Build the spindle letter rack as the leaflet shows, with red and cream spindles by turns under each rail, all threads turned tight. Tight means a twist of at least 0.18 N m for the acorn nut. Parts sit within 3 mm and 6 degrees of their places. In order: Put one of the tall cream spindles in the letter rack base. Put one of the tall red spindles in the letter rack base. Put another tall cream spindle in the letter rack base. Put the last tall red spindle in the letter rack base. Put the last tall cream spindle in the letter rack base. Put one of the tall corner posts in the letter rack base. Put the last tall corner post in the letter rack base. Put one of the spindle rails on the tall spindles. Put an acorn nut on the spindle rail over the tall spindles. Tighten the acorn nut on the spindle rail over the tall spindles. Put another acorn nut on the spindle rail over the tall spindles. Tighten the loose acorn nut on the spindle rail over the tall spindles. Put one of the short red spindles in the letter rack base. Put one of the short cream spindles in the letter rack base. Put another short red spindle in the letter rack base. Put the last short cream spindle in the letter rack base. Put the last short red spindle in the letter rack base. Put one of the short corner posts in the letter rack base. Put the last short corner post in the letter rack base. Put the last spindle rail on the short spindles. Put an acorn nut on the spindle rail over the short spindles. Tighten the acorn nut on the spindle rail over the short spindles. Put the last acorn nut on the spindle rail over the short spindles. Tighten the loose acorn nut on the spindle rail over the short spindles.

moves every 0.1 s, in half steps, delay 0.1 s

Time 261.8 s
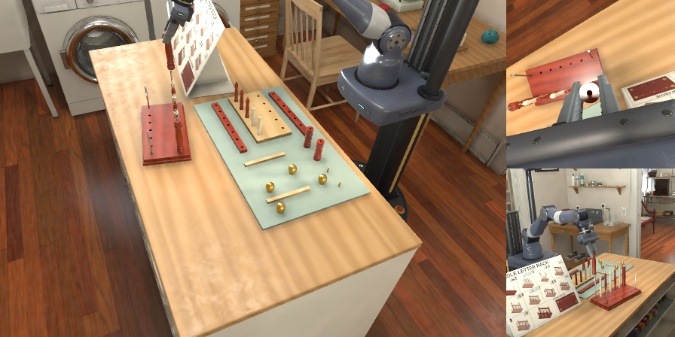C545 R436653540458590491479500598023e545604557

hold
hold
R503496499
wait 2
R503498502
hold
R502500501
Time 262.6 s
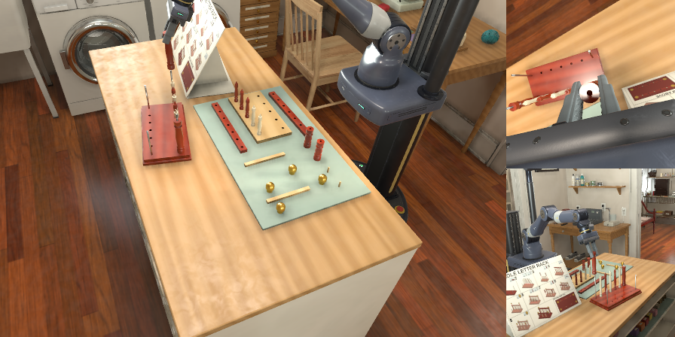C545 R437653540458590491479500598023e546604557

R500504500497500501500
R500508500
R500508500499500502500
R502510501
R502510501
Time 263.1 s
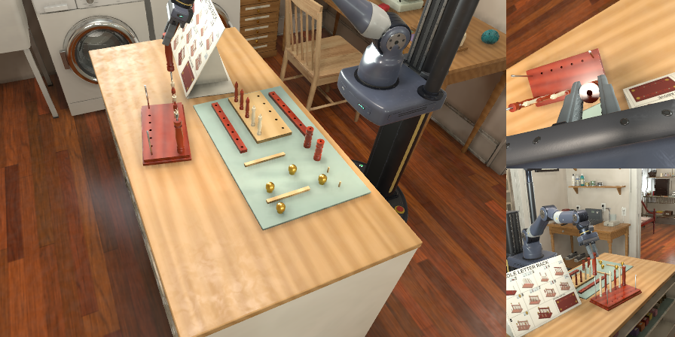C545 R436655540457590490479501598023e546604557

R502508501
R502508501
hold
hold
hold
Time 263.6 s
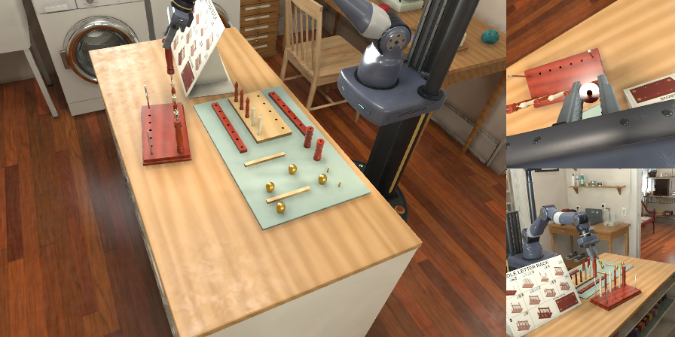C545 R436657540457590490479501598023e546604557

R503520499
R503544499
R502566501
R502580501500498500500
R502588501
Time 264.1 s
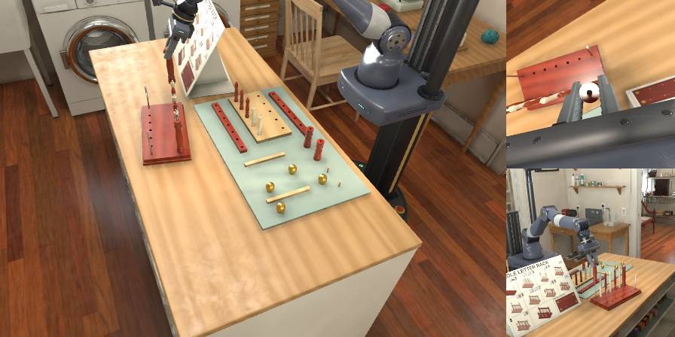C545 R436669540457590490479501598023e545605557

R502584501
R502576501
R503564499
R503540499
R502520501
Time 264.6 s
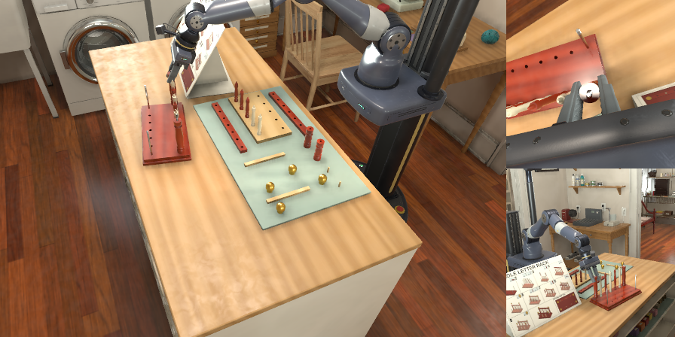C545 R436690539457590490479501598023e542610557

R502506501
hold
hold
R502502501500500500510
R502502501500500500508
hold
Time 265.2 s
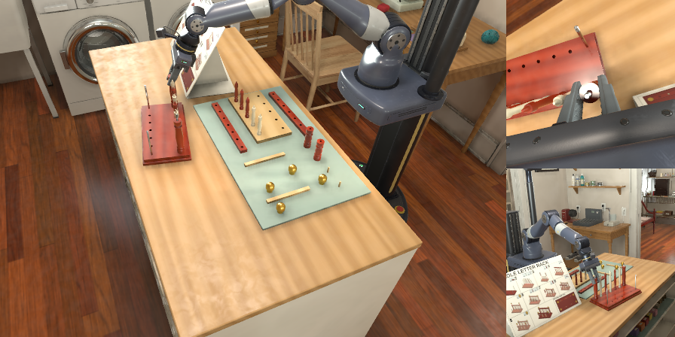C545 R436691539457590490479501598025e541611557

hold
R502474501
R502434501
R519412504501508498500
R547424507501520494500
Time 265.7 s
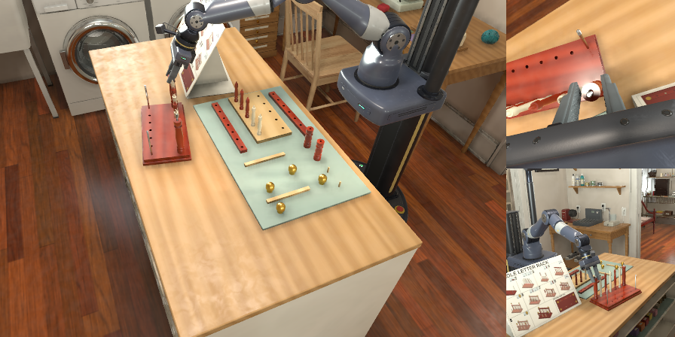C545 R436685539457590490478501598031e543609557

R575458507502530489507
R596500506500536488500
R606526504500536488500
R609534504501536487500
R609536504499536486500
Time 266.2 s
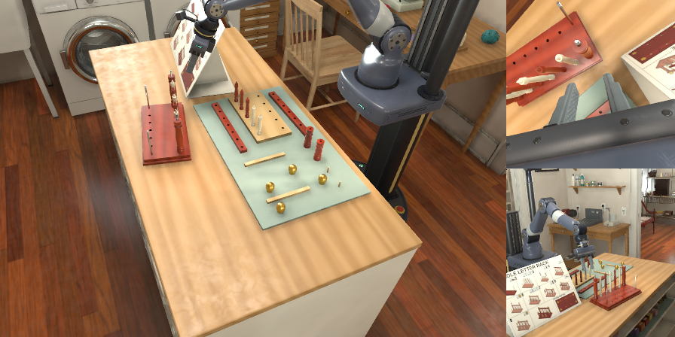C545 R457678540464593501506501600038e556591555

R609538504496538486500
R610536502496538486500
R610536502496536486500
R610536502495536488500
R607536503495536488500
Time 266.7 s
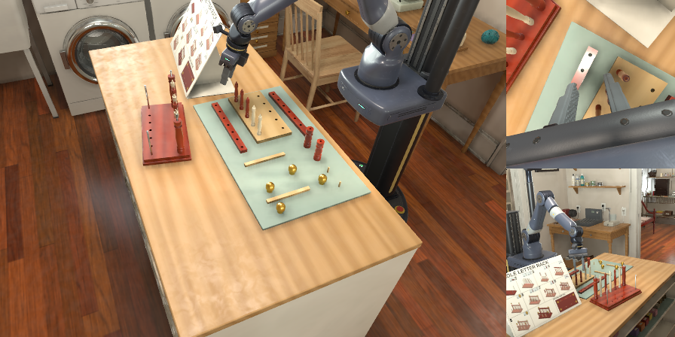C545 R487688540477597509540501591038e567582553

R608536501494536487500
R607536500491536488500
R607536500492536490500
R609538499492536490500
R608538498490536489500
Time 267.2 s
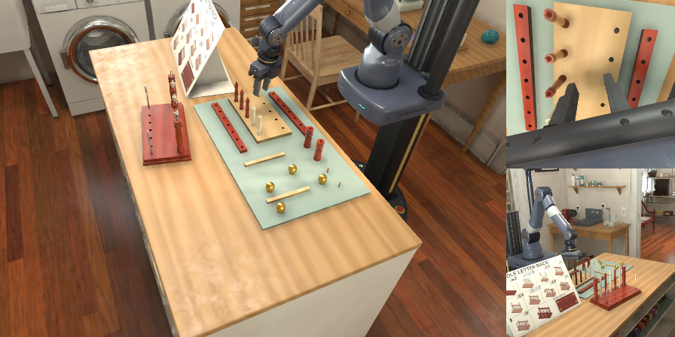C545 R520700540492599508572501569038e577576553

R602542500489536491500
R582548499491532492500
R552556498491526495500
R522546499493516496500
R509524501
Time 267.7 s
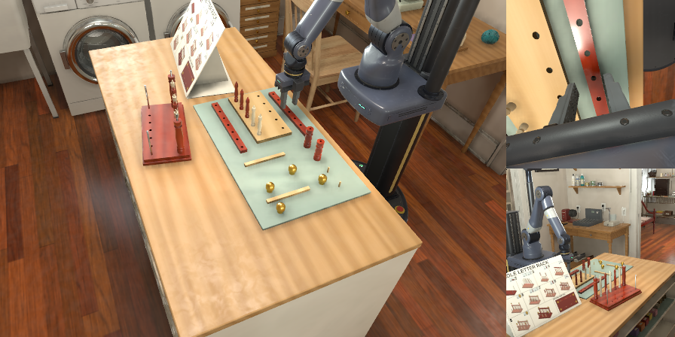C545 R541713539499600500589501545038e574578551

R502504501
hold
hold
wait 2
R499502502
R497506501501500498500
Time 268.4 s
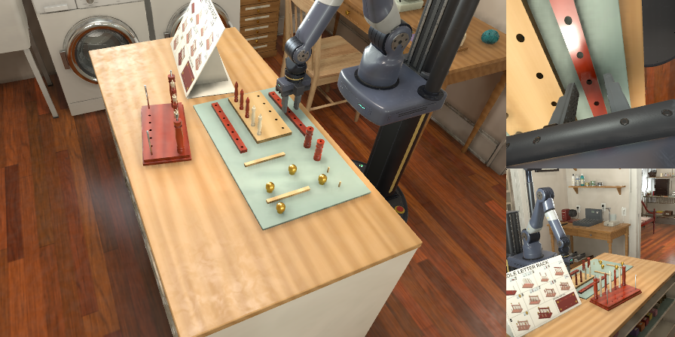C545 R541715539500600499590500544038e573578551

R500508500
R500510500
R500510500
R499510502
R501510503
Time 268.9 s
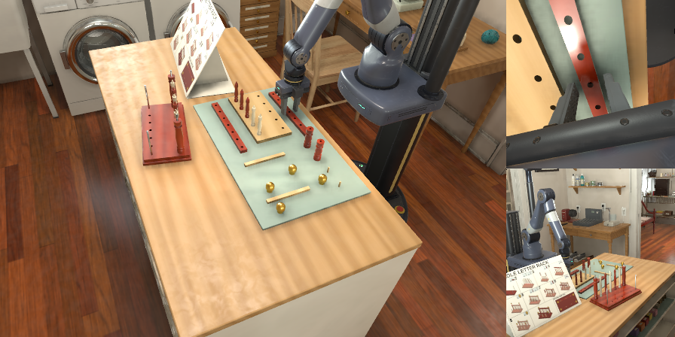C545 R541717538501600500590499544038e571580550

R502508501
R502504501
hold
hold
R500500500500500500462
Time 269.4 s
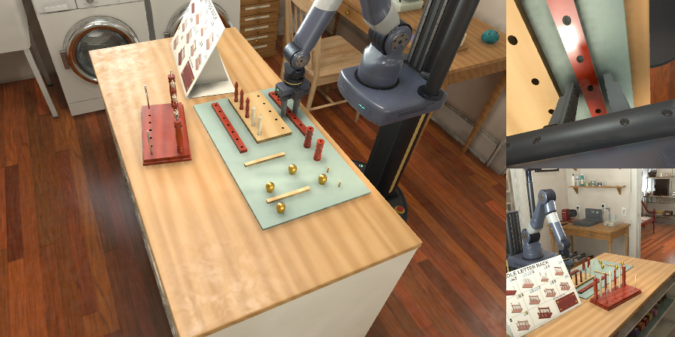C545 R541719539501600500590500544038e570581549

hold
hold
hold
hold
R501490503
